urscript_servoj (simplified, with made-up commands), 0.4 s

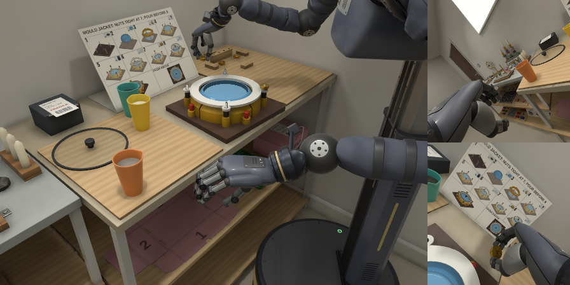R joints 13 40 -17 113 14 -87 52, 515 -335 950, 0 0 -100, 89 -46 0, 22, tips 15 26 124, 23 63 125, 6 63 125, -10 43 56, -22 41 51. L joints -45 31 10 128 -20 -24 53, 374 354 916, 50 7 -87, -86 -11 -50, 44, tips 15 -18 124, 21 -76 125, 4 -77 125, -12 -77 121, -27 -78 109. Torso joints 803. Base. Camera 302 863 1396, 12 -82 -56, -99 -14 -1
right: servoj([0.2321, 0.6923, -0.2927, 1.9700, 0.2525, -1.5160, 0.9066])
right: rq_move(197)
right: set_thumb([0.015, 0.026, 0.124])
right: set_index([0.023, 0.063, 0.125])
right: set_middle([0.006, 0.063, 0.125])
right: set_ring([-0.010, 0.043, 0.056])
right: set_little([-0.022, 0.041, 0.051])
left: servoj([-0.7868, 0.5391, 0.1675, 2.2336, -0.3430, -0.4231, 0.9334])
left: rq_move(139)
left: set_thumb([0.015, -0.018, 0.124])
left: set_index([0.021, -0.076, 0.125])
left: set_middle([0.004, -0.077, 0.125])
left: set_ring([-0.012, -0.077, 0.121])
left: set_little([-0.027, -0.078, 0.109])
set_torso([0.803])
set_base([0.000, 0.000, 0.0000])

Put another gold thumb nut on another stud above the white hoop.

right: servoj([0.3849, 0.5065, -0.4927, 1.9302, 0.1176, -1.6284, 0.9427])
right: rq_move(236)
right: set_thumb([0.015, 0.034, 0.122])
right: set_index([0.023, 0.058, 0.124])
right: set_middle([0.006, 0.058, 0.123])
right: set_ring([-0.011, 0.043, 0.056])
right: set_little([-0.021, 0.041, 0.051])
left: servoj([-0.7884, 0.5412, 0.1688, 2.2369, -0.3410, -0.4252, 0.9338])
left: set_little([-0.027, -0.079, 0.109])
set_torso([0.802])
set_base([0.000, 0.000, -0.0001])
